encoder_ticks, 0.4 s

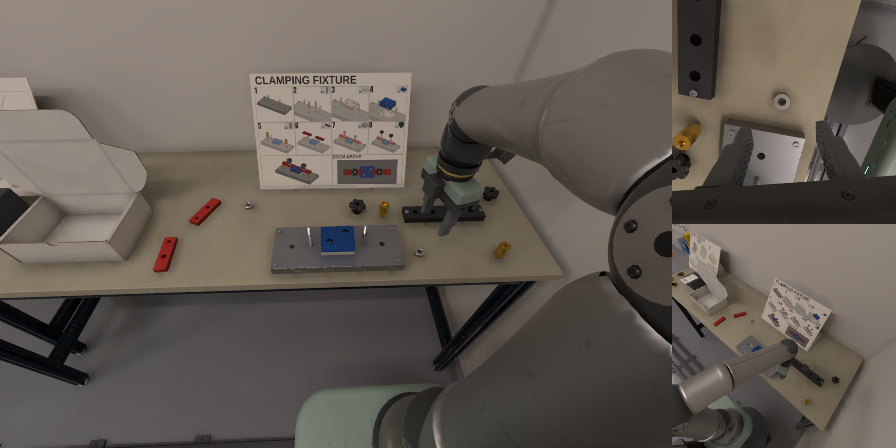R joints -22 -3 -33 118 -1 64 64, 394 -71 125, 0 1 -100, -96 -29 0, 56. Torso joints 418. Camera 11 147 547, 66 -2 -75, -4 -100 0
1794,2011,1676,3393,2032,2782,2771,56,418

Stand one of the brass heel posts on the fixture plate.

1894,2069,1583,3358,2064,2770,2478,47,418
